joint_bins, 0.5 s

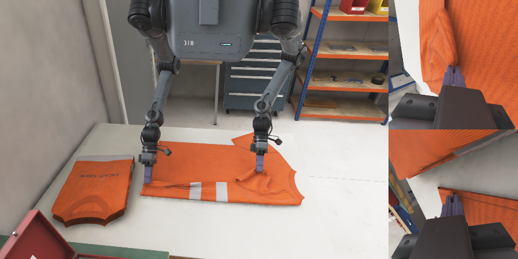R joints -42 -7 6 100 -7 -18 83, 258 -241 27, 64 2 -76, -76 -3 -64, 4. L joints -55 23 -23 103 27 -8 -71, 130 254 40, 65 2 -76, -76 -3 -65, 4. Torso joints 616. Base. Camera 1007 78 869, -80 -12 -58, -14 99 0

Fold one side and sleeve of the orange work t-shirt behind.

126 128 128 125 128 132 128 0 129 124 125 112 130 142 131 0 128 128 128 128
